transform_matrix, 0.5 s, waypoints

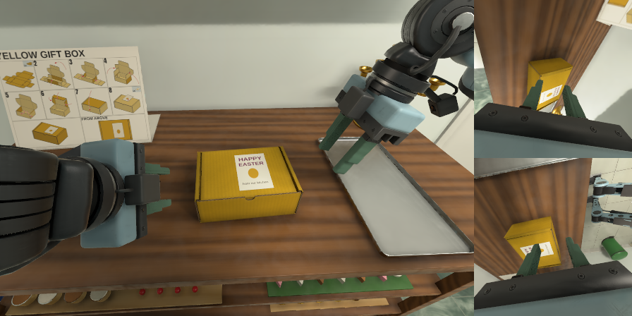R 469 -222 191, 4 31 -95, -100 3 -3, 50. L 452 77 174, 64 -28 -72, 74 -2 67, 40. Base. Head -8 41. Camera 219 -12 428, 74 -11 -66, -14 -99 0
right matrix: -0.022 -0.999 0.041 0.469 -0.952 0.033 0.305 -0.222 -0.306 -0.033 -0.951 0.191; gripper: 0.050
left matrix: 0.201 0.741 0.641 0.452 0.961 -0.023 -0.275 0.077 -0.189 0.671 -0.717 0.174; gripper: 0.040
base: 0.000 0.000 0.000
head: -0.145 0.722

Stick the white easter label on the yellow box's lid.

done
